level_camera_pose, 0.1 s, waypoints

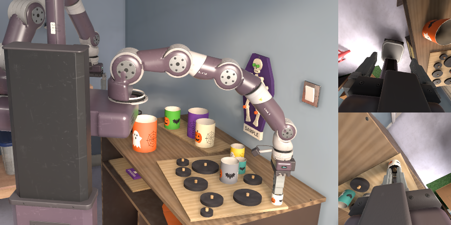R 401 745 1359, 0 100 0, -3 0 -100, 14. L -304 533 1743, 0 100 0, 100 0 -8, 94. Base. Camera 807, 1 33 94, 100 -3 0
R600686590500600500497500400014 L424633686500600500600500492094 B500500500

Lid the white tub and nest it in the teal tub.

R600684590501600500496500400014
